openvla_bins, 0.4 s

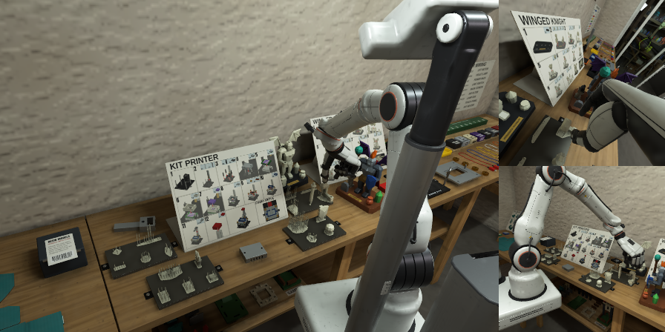R 324 43 1403, -16 77 62, 85 -21 48, 21, tips 21 37 177, 22 96 178, 9 61 105, -14 58 94, -31 56 85. Base. Camera 853, 6 -86 -51

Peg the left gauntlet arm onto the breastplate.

138 138 128 128 129 129 39 128 128 128 128 128 128 128 128 128 128 128 128 128 128 128 128 128 128
